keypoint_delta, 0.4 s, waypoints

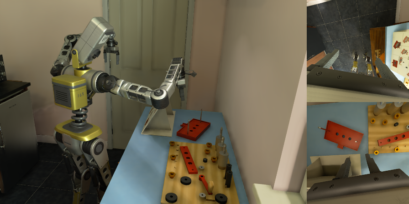R 186 492 1414, 18 98 1, 2 0 -100, 46. L -312 400 1927, 0 100 0, 85 0 -53, 110. Base. Camera 1626, 1 35 94, 100 -3 0

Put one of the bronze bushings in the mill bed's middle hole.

R575602437516497497516496497 L500500500 B500500500
